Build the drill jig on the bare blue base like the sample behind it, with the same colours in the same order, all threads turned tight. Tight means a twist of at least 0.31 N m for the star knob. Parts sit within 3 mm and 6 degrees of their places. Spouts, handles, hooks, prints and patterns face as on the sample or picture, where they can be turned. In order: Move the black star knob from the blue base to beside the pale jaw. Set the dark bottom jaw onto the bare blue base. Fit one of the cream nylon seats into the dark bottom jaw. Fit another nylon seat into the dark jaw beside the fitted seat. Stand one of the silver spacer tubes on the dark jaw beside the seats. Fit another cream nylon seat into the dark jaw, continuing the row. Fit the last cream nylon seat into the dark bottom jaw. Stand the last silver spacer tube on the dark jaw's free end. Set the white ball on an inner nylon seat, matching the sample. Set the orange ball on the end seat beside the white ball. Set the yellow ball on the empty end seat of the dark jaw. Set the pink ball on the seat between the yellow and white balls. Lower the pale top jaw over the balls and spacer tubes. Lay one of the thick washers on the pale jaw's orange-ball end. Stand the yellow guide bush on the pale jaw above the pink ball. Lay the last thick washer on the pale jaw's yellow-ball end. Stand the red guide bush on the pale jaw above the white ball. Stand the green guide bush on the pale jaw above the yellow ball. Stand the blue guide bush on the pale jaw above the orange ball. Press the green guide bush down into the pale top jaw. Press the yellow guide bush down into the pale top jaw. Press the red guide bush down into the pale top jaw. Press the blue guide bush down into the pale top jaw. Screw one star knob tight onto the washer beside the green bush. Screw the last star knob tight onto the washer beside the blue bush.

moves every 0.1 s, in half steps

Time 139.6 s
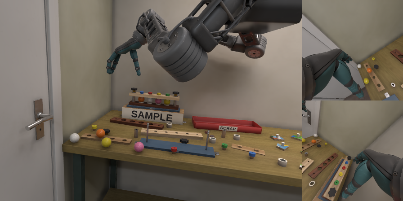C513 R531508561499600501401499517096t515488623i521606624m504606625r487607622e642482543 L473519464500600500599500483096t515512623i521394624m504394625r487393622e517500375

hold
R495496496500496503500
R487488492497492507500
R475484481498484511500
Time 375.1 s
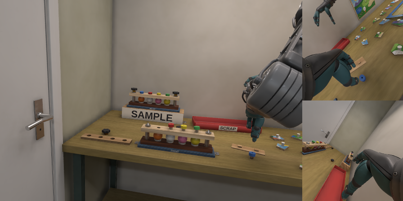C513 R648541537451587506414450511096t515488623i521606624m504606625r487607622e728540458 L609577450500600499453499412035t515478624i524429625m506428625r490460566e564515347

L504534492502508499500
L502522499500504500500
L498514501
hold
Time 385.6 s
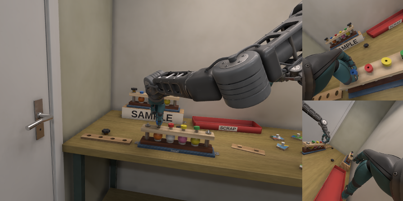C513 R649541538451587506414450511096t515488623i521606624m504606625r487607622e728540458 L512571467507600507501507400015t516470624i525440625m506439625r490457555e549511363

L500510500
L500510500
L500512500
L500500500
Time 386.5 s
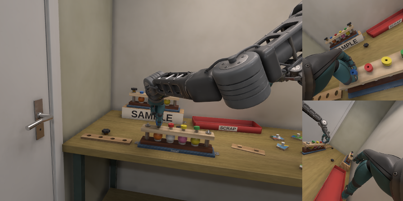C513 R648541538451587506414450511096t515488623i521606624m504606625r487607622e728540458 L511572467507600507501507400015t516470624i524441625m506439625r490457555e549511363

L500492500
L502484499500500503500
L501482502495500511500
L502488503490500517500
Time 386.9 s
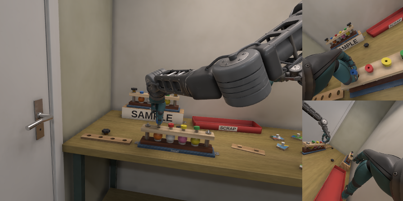C513 R648541538451587506414450511096t515488623i521606624m504606625r487607622e728540458 L512569467504600506501506400015t516470624i524441625m506439625r490457555e549510362

L502498503492500513500
hold
L500502500498500501500
L500500500
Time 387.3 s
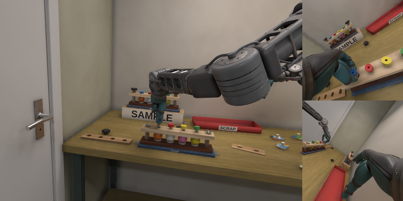C513 R648541537451587506414450511096t515488623i521606624m504606625r487607622e728540458 L512569468498600501501501400015t516470624i524441625m506439625r490457555e548509362

hold
hold
hold
L500502500
L498504501
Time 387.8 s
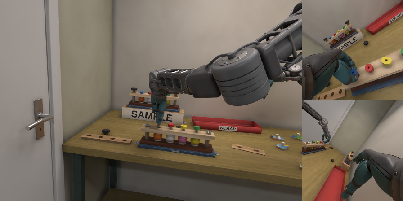C513 R648541538451587506414450511096t515488623i521606624m504606625r487607622e728540458 L512570468498600501501501400015t516470624i524441625m506439625r490457555e548510362

L498506501
L500506503
L501508502
L500510500
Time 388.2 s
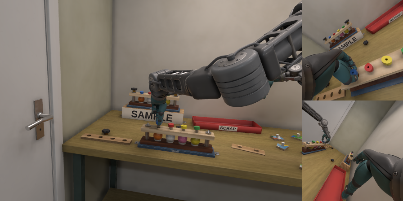C513 R649541538451587506414450511096t515488623i521606624m504606625r487607622e728540458 L512571468498600501501501400015t516470624i524441625m506439625r490457555e548510363

L502510499
L500510500
L502512499
L502514499
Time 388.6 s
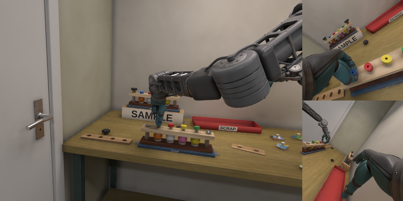C513 R648541538451587506414450511096t515488623i521606624m504606625r487607622e728540458 L511572468498600502501502400015t516470624i524441625m506439625r490457555e549511363

L502498499
hold
L500498500
hold
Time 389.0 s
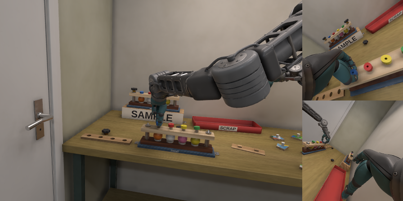C513 R649541538451587506414450511096t515488623i521606624m504606625r487607622e728540458 L512572468498600501501501400016t516470624i524441625m506439625r490457555e549511363

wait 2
Lt500489497i499505499m499506498
Lt500501500i500501500m500501500
Lt500502500i500498500m500498500
Lt500504500i500496500m500496500
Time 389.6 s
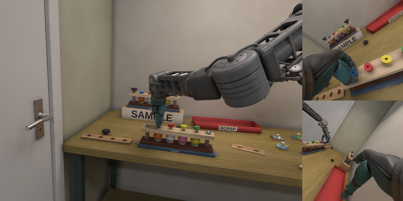C513 R649541538451587506414450511096t515488623i521606624m504606625r487607622e728540458 L512572468498600501501501400019t516473624i525440626m506438625r490457555e549511363

Lt500507500i500489500m500490500r500501502
Lt499507500r500502506
Lt499503500i499493500m500495500r500502508
Li499498500r500502506
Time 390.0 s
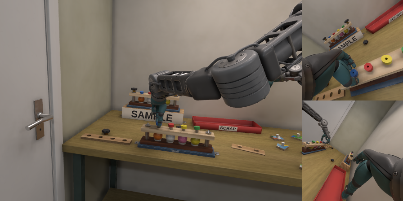C513 R648541538451587506414450511096t515488623i521606624m504606625r487607622e728540458 L512572468498600501501501400035t515479624i524429626m506429625r490459561e549511363

Lt500499500r500501504
Lr500500503
L502488499
L502470499
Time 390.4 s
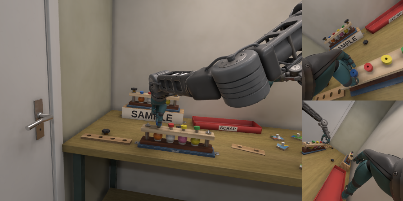C513 R649541538451587506414450511096t515488623i521606624m504606625r487607622e728540458 L512571468498600501501501400035t515478624i524429626m506429625r490460566e549510363

L513448498
L534432493
L564434487
L587450480499500498500
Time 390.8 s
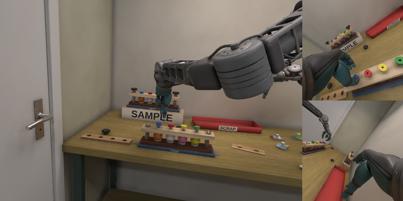C513 R648541538451587506414450511096t515488623i521606624m504606625r487607622e728540458 L518559466497600501501501400035t515478624i524429626m506429625r490459566e547504357

L600468478499500496500
L604480478
L603490479
L595498479499502498500
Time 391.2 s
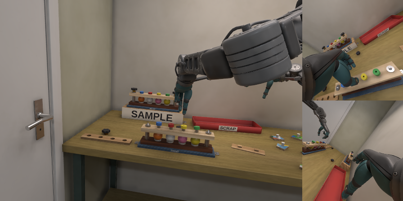C513 R648541538451587506414450511096t515488623i521606624m504606625r487607622e728540458 L538555462499600501501501400035t515478624i524429626m506429625r490459566e549497349

L579506483
L560514487
L539520492500500497500
L519522496
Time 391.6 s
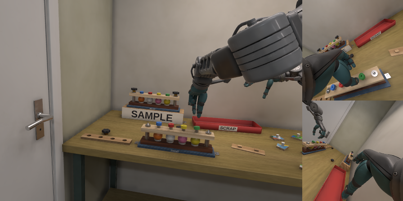C513 R649541538451587506414450511096t515488623i521606624m504606625r487607622e728540458 L551557460499600500500500400035t515478624i524429626m506429625r490459566e550495346

L506520498
L500514500
L498508501
hold
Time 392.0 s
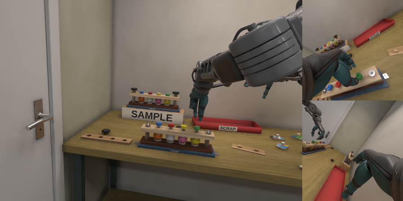C513 R649541538451587506414450511096t515488623i521606624m504606625r487607622e728540458 L552560459500600501500501400035t515478624i524429626m506429625r490459566e551497346

hold
hold
L498510501494500499500
L498520504488500496500
L496524505484500494500
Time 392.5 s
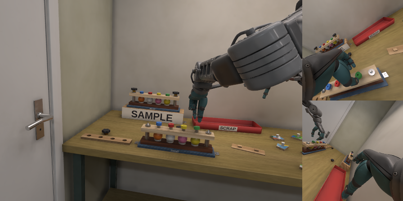C513 R648541537451587506414450511096t515488623i521606624m504606625r487607622e728540458 L551562460501600497500497400035t515478624i524429626m506429625r490459566e551500348

L496522505484500494500
L496528505487500495500
L498536504t500496500i500506500m500505500
L501536502496500498500
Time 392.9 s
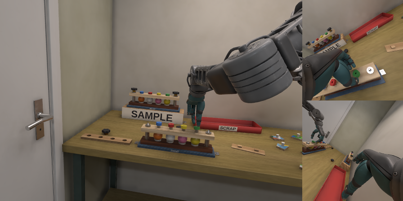C513 R648541538451587506414450511096t515488623i521606624m504606625r487607622e728540458 L551568460505599488500488401033t515478624i524430626m506430625r490459566e552506353

L502528499t500496500i500506500m500505500
L499516498t500497501i500506500m500505500
Lt500497501i500506500m500505500
Lt500496500i500501500m500505500
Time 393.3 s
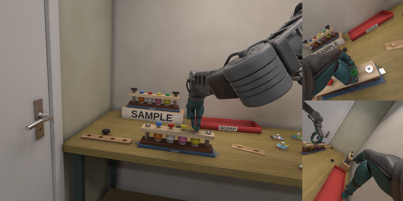C513 R649541538451587506414450511096t515488623i521606624m504606625r487607622e728540458 L551572460505599488500488401021t515473625i524437626m506436626r490459566e552508353

L500502500t500494500m500503500
Lt500498499i499503499m500501499
Lt500491497i499508498m500505497r500500499
Lt501482494i498512497m500509496r500500497
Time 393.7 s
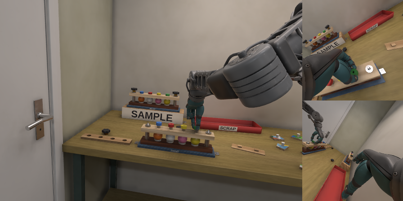C513 R648541538451587506414450511096t515488623i521606624m504606625r487607622e728540458 L551572460505599487500487401018t516471624i524438626m506438625r490459566e552508353

Lt502477492i498514496m500511495
Lr500500497
Lr500500497
hold
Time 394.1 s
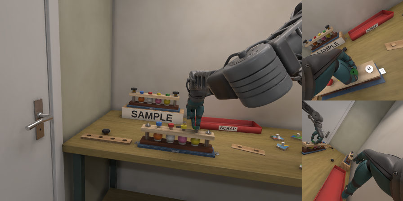C513 R648541538451587506414450511096t515488623i521606624m504606625r487607622e728540458 L551572460505599488500487401016t516470624i524439626m506439625r490459562e552508353

L500496497r500500497
L500488497
L500486497504500499500i497513495m499510496r500499497
L499488498512500499500
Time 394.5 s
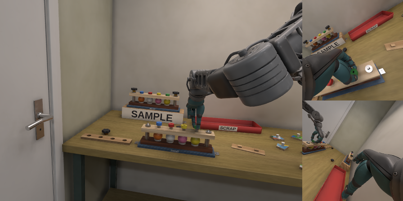C513 R649541538451587506414450511096t515488623i521606624m504606625r487607622e728540458 L551570460506599488500488401016t515470624i524439626m506439625r490459559e552507353

L498494497518500497500
L498494497519500496500r500499498
L499496498515500497500
L498498501
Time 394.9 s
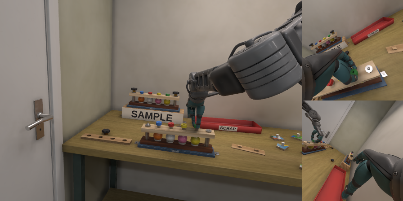C513 R649541537451587506414450511096t515488623i521606624m504606625r487607622e728540458 L551570460507600500500500400016t515470624i524439626m506439625r490458556e553503348

hold
hold
hold
hold
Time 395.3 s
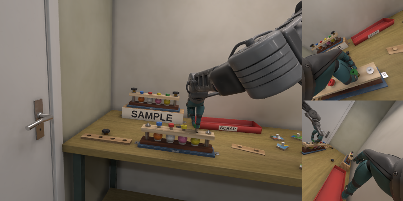C513 R649541538451587506414450511096t515488623i521606624m504606625r487607622e728540458 L551570460507600501500501400015t515470624i524439626m506439625r490458556e553503348

hold
L502502499
L502504499504500499500
L503506500507500500500
L500506500507500500500
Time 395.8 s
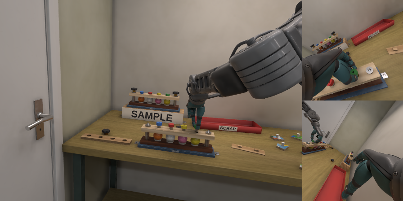C513 R649541538451587506414450511096t515488623i521606624m504606625r487607622e728540458 L551571460507600504500504400015t515470624i524439626m506439625r490458556e553502347

L501508502
L500510500
L500510500
L500508500
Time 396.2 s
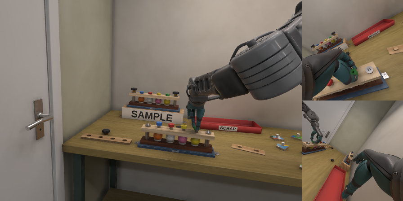C513 R648541538451587506414450511096t515488623i521606624m504606625r487607622e728540458 L551572460507600505500505400015t515470624i524439626m506439625r490458556e553503347

L500510500
L502514499
L502500499
hold
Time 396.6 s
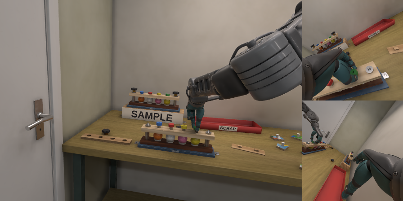C513 R648541538451587506414450511096t515488623i521606624m504606625r487607622e728540458 L551572460507600505500505400015t515470624i524440625m506439625r490458556e554503347

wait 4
Lt503483495i498509497m500507497r500499500
Lt501494499i499503499m500502499r500499500
Lt500501500i500499500m500499500r500501500
Lt500503500i500497500m500497500r500501500
Lt500505500i500495500m500495500
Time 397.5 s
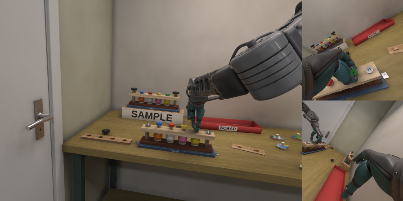C513 R648541538451587506414450511096t515488623i521606624m504606625r487607622e728540458 L551572460507600505500505400020t514472624i524438626m505437625r490458556e553503347

Lt500508500i500489500m500490500r500501504
Lt500505500i500492500r500501505
Lm501496500r500501505
Lt501500500r500501506
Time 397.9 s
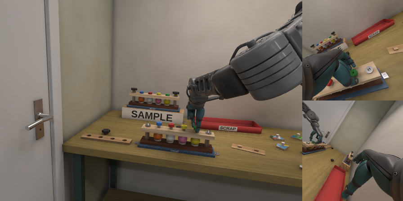C513 R648541538451587506414450511096t515488623i521606624m504606625r487607622e728540458 L551572460507600505500505400035t514478624i524428626m506428625r490459561e553503347

Lr500501505
hold
hold
L500496500r500500501
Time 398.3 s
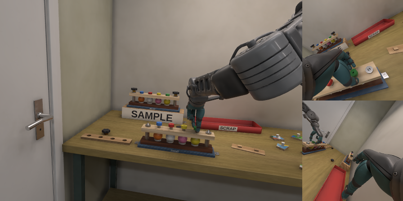C513 R648541538451587506414450511096t515488623i521606624m504606625r487607622e728540458 L551572460508600505500505400035t515478624i524428626m506429625r490460565e553503347

L500484500
L500470500
L500462500
L500462500
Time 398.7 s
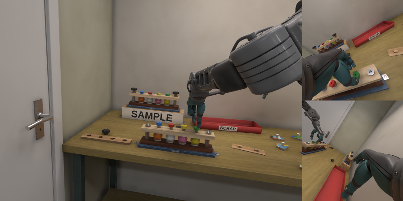C513 R648541538451587506414450511096t515488623i521606624m504606625r487607622e728540458 L551566460507600505500505400035t515478624i524428626m506429625r490460566e552500346

L502476499
hold
hold
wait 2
Lt504498500i500496500m500499500
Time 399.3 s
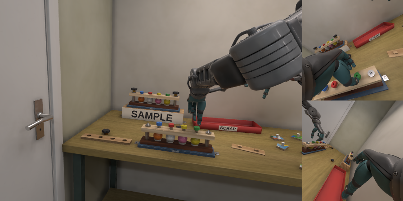C513 R648541538451587506414450511096t515488623i521606624m504606625r487607622e728540458 L551564460507600505500505400035t515478624i524428626m506429625r490460566e552498346

Lt528484498i501477499m500486503r500501506
Lt548464485i502454491m500461502r498492533
Lt546446468i502445480m499442492r495450553
Lt519439457i501458477m498441479r491406531
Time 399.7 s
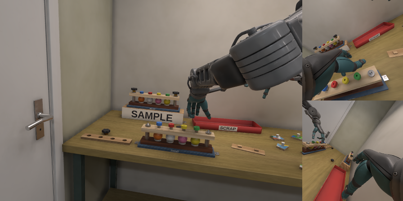C513 R648541538451587506414450511096t515488623i521606624m504606625r487607622e728540458 L551564460508600505500505400043t570435603i526375613m506378624r485433616e552498346

Lt493451463i500478484m498464481r492406495
Lt486473480i500491492r499444476
Lt491493496i500504503m499498498
Lt498504507i498544519m500525515r502506504
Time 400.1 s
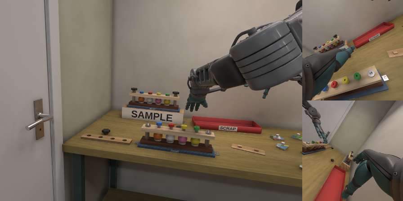C513 R648541538451587506414450511096t515488623i521606624m504606625r487607622e728540458 L551564460508600505500505400023t559399576i526366606m504355610r482356599e552498346

Lt498517516i496586500m500579511r503555522
Lt488526521i495584463m501601471r506597498
Lt476529518i496547447m501573443r507589455
Lt480521512i498512465m501526451r509547443
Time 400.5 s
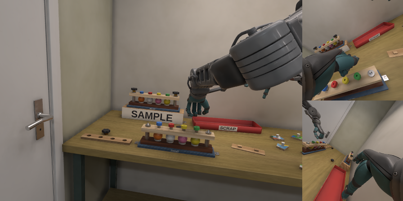C513 R648541538451587506414450511096t515488623i521606624m504606625r487607622e728540458 L551564460507600505500505400000t541427600i521458572m505461579r491461583e552498346

Lt489510503i500501488r503508462
Lt497504501i500500494m500500493r499500486
Lt499502500m500499495r499500494
L500498500501496502500m500499496r499500498
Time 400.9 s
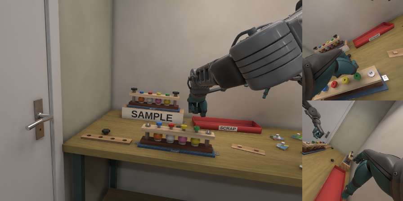C513 R648541538451587506414450511096t515488623i521606624m504606625r487607622e728540458 L551564460507600505500505400000t535434602i521458564m505460565r490463559e552498346

L501496502503488500500t499501500
L503498505504478499500t500500499
L506500508507470500500
L510500510510464500500
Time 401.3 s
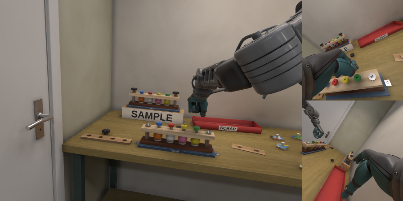C513 R648541538451587506414450511096t515488623i521606624m504606625r487607622e728540458 L552564461506599509516508402000t535434601i520458563m506460564r490462559e554500345

L510500510510462500500t499500500
L508502511510460500500
L507506510510460500500
L506508508511460502500
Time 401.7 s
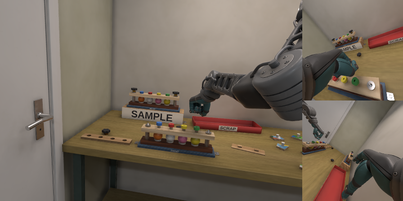C513 R648541538451587506414450511096t515488623i521606624m504606625r487607622e728540458 L553565463503598517542515410000t535435602i520458563m506460564r490462559e564510342

L505508507510460503500
L505510507508460501500
L505510507508460501500
L503512505510460500500
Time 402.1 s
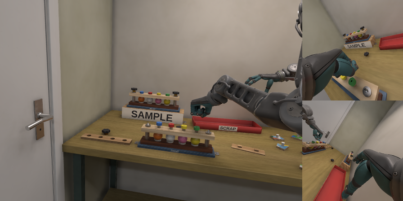C513 R648541538451587506414450511096t515488623i521606624m504606625r487607622e728540458 L554567465496597523564520426000t535435602i520458563m506460564r490462559e580524344

L505512504511460502500
L504514502511460502500
L502512503508460501500
L501512502508462501500
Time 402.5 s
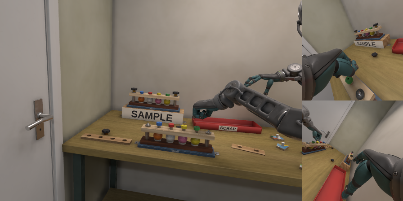C513 R649541538451587506414450511096t515488623i521606624m504606625r487607622e728540458 L555570465489595528582525448000t535435602i520458563m506460564r490462559e600534349

L501510502508464501500
L502510499507470500500
L500508500506476501500
L498508501504482502500
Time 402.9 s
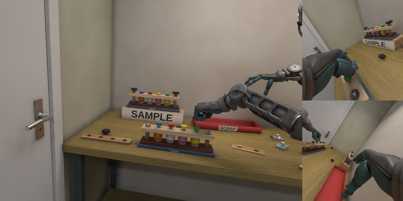C513 R648541538451587506414450511096t515488623i521606624m504606625r487607622e728540458 L555572465483594530590527466000t535435602i520458563m506460564r490462559e614538355

L500510500503488500500e518504512
L500508500
L499506498500498500500
L500504500
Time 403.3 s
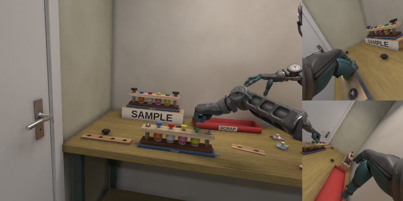C513 R648541538451587506414450511096t515488623i521606624m504606625r487607622e728540458 L554573465482594530591527470000t535435602i520458563m506460564r490462559e616539356

hold
hold
hold
L503518498
L507534495
